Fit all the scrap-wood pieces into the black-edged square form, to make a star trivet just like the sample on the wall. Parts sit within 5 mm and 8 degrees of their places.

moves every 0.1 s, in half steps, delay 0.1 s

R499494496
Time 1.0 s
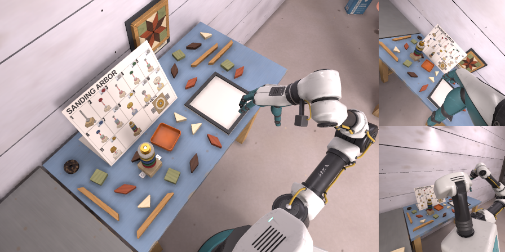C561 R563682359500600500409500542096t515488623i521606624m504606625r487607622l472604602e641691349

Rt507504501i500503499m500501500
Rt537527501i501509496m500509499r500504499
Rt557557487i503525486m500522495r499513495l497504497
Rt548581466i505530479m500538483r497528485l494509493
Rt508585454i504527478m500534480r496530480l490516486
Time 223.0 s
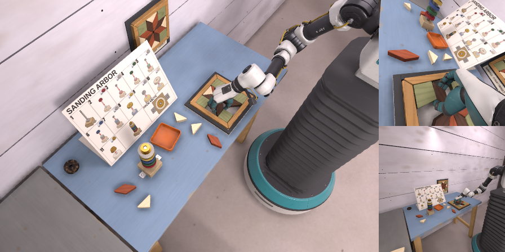C561 R544757413500600500401500488036t515521624i524572625m507572625r490541560l478540554e624714475

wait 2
Rt500499500i500501500m500501500r500500502l500500502
Rt500499500i500501500m500501500r500501503l501499503
Rt500499500m500501500r500500503
Rt500499500i500501500l501499502
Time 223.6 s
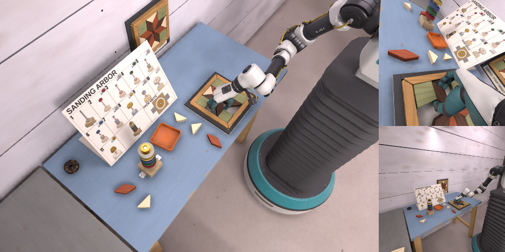C561 R544757413500600500401500488038t515520624i524574625m506574625r490541563l479539557e624714475

Rr500500502l500500502
Rr500500502
R499490498
R499478498r500499501l500500501
R501464496500498500500t500496500i500503500m500504500r500499501
R501452489500494500500
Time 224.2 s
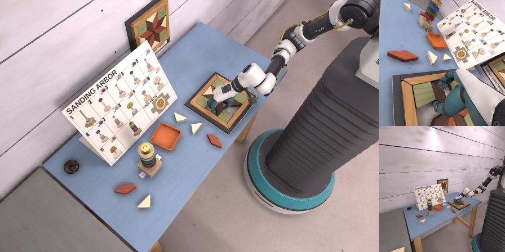C561 R544754413500600500401500488040t515520624i524574625m507574625r490540565l478539559e622712476

R498454480500486500500i500503500
R495470466500474500500
R494488456500468500500
R494496449500464500500
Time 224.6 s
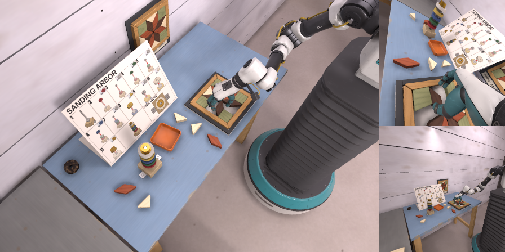C561 R543747408499600500403500475047t515516624i524578625m507578625r490540566l478539560e618711476

R494496447500462500500
R492496450500462500500
R492498450500462500500
R495498451500462500500
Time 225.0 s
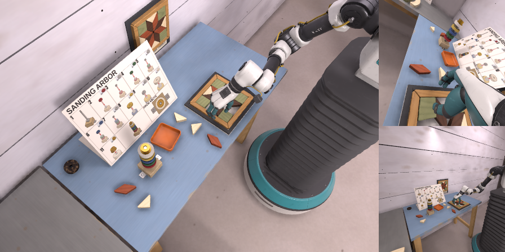C561 R542747399500600500413500451047t515516624i524578625m507578625r490540566l478539560e615714469

R494498449500462500500
R492496450498464501500
R492496450498464501500
R495496451500462500500
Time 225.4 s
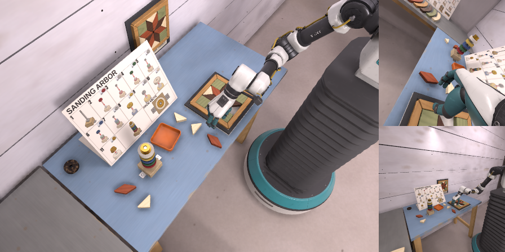C561 R540747389500600500428500431047t515516624i524578625m507578625r490540566l478539560e612715461

R495498451500462500500
R493502454500464500500
R495504458500468500500
R495508464500474500500
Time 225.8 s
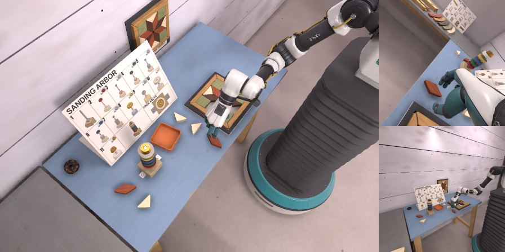C561 R538748379500600500448500414047t515516624i524578625m507578625r490540566l478539560e607716451

R497512472500480500500
R499514484500486500500
R501512491
hold
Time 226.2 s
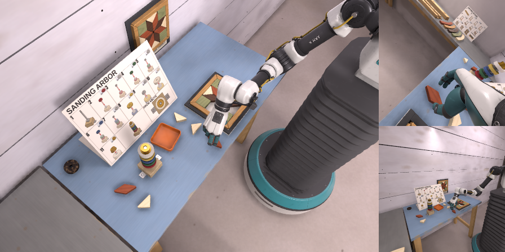C561 R537751375500600500460500408047t515516624i524578625m507578625r490540566l478539560e606716446

hold
hold
hold
hold
R502498499
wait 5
R503496501
hold
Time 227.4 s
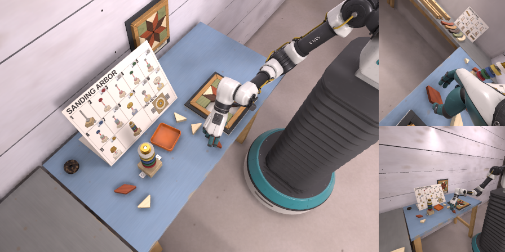C561 R538751374500600500460500408047t515516624i524578625m507578625r490540566l478539560e607716446

hold
hold
R502506499
R504518501500498500500t500504500i500496500m500496500
R504526501t500505500i500498500m500498500r500500499l500500499
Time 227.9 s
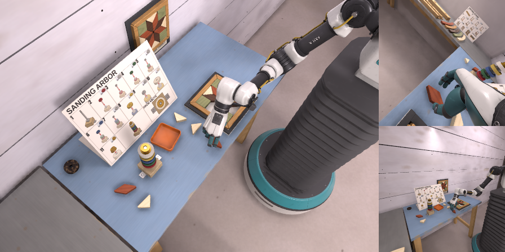C561 R538753375500600500460500408045t515517624i524577625m507577625r490540566l478539560e607717446

R502526499i500496500m500496500r499500500l501500500
R501520497t500504500i500496500m500495500
R502514499i500496500m500495500r500500501
Rt500500501i500499500m500499500
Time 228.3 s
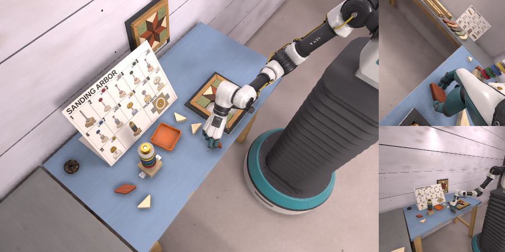C561 R538758375500600500461500408034t515522624i524572625m506571625r490540566l479539560e608717445

Rt500503500i500498500m500498500r500500499l500500499
Rt500505499i500497500m500497499r500500497l500500497
Rt500506499
Ri499497499m500497499r500500497l501500497
